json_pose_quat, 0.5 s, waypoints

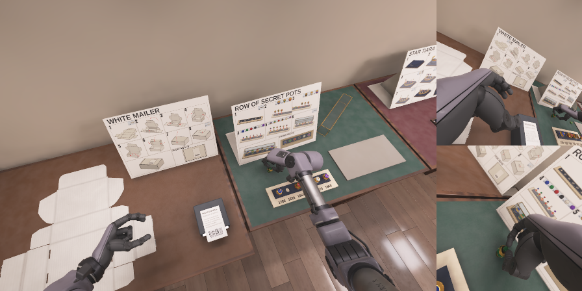R 504 -359 31, 0 0 -100, 87 50 0, 0, tips 15 34 109, 21 54 110, 5 45 66, -12 42 59, -28 39 53. L 369 170 237, 8 -90 -43, -95 -20 23, 48, tips 15 -16 124, 23 -78 126, 5 -78 125, -11 -40 66, -27 -37 59. Base. Head -17 60. Camera 224 -20 877, 47 -15 -87, -30 -96 0
{"right": {"position": [0.504, -0.359, 0.031], "rotation": [0.002, 0.500, 0.866, 0.000], "gripper": 0.000, "thumb": [0.015, 0.034, 0.109], "index": [0.021, 0.054, 0.110], "middle": [0.005, 0.045, 0.066], "ring": [-0.012, 0.042, 0.059], "little": [-0.028, 0.039, 0.053]}, "left": {"position": [0.369, 0.170, 0.237], "rotation": [0.407, 0.693, -0.485, 0.345], "gripper": 0.048, "thumb": [0.015, -0.016, 0.124], "index": [0.023, -0.078, 0.126], "middle": [0.005, -0.078, 0.125], "ring": [-0.011, -0.040, 0.066], "little": [-0.027, -0.037, 0.059]}, "base": [0.000, 0.000, 0.000], "head": [-0.300, 1.050]}

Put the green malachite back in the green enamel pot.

{"right": {"position": [0.504, -0.360, 0.026], "rotation": [0.007, 0.499, 0.867, 0.000], "thumb": [0.017, 0.039, 0.107], "index": [0.021, 0.051, 0.108], "middle": [0.005, 0.045, 0.067], "little": [-0.027, 0.039, 0.053]}, "left": {"thumb": [0.015, -0.015, 0.124], "index": [0.023, -0.079, 0.125], "middle": [0.005, -0.079, 0.125], "ring": [-0.012, -0.040, 0.066]}}
